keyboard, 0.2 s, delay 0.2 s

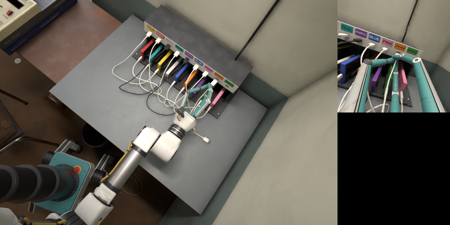R 212 713 339, 57 -1 82, 80 19 -56, 0, tips 0 -2 198, 7 -5 199, 3 6 198. Base. Camera 841, 8 95 31, 100 -8 0

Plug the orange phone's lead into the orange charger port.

> d1 w1 z15
